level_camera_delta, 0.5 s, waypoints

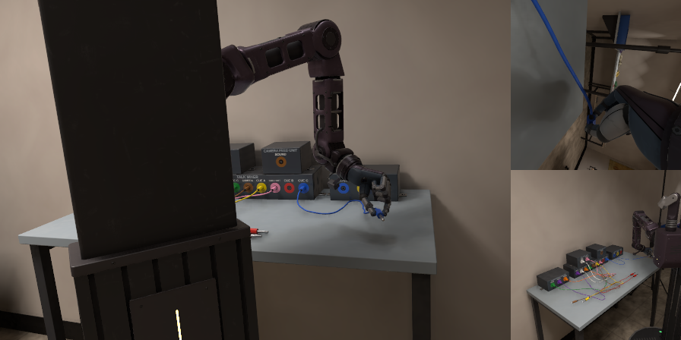R 250 290 900, -9 63 -77, 99 0 -12, 4, tips 13 27 104, 14 49 105, 5 38 52, -9 35 47, -18 35 43. Base. Camera 363, -2 19 98, 100 8 0

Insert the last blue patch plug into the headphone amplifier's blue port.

R501500500500500500496t503522491i503479490m500500500r500500500l500500500 B439498406
